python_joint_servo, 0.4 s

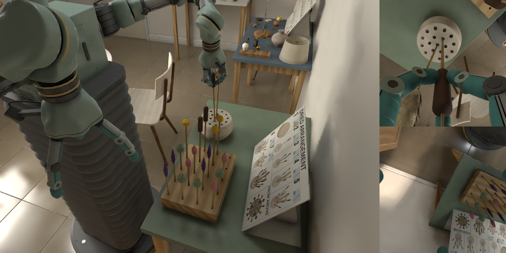R joints 118 53 -92 107 -115 131 100, 431 -282 498, 0 0 -100, 0 100 0, 142, tips 0 -82 147, 71 41 147, -71 41 147. L joints 108 53 -110 116 -122 109 -80, 439 309 337, -1 17 -98, -26 -95 -17, 12, tips 0 14 146, 13 -7 146, -12 -7 146. Torso joints 481. Base. Camera 761 -485 862, -36 66 -66, 89 45 -4
right.servo_j([2.058, 0.924, -1.612, 1.873, -2.007, 2.278, 1.737])
right.gripper.move(0.142)
right.move_thumb(0.000, -0.082, 0.147)
right.move_index(0.071, 0.041, 0.147)
right.move_middle(-0.071, 0.041, 0.147)
left.servo_j([1.886, 0.926, -1.912, 2.020, -2.133, 1.907, -1.391])
left.gripper.move(0.012)
left.move_thumb(0.000, 0.014, 0.146)
left.move_index(0.013, -0.007, 0.146)
left.move_middle(-0.012, -0.007, 0.146)
torso.move(0.481)
base.move(0.000, 0.000, 0.000)

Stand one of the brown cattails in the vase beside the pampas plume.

left.servo_j([1.799, 0.948, -1.930, 2.022, -2.184, 1.829, -1.354])
left.gripper.move(0.000)
left.move_thumb(0.000, 0.003, 0.141)
left.move_index(-0.001, 0.001, 0.138)
left.move_middle(0.002, 0.001, 0.138)
